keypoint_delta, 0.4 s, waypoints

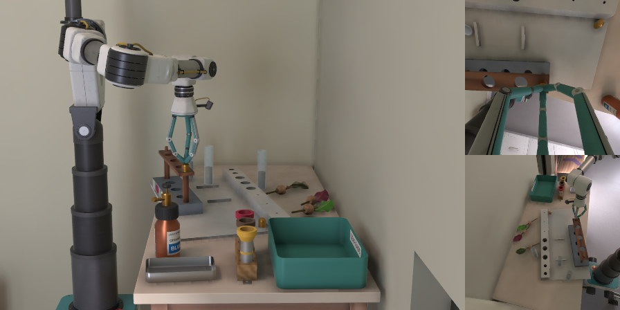R -146 521 2086, 1 100 1, -18 1 -98, 0, tips 0 -4 198, 4 3 198, -4 3 198. Base. Camera 705, 0 24 97, 100 0 0

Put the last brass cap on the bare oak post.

R533500473546496521530496459t500481501i515508501m484508501 B500500500
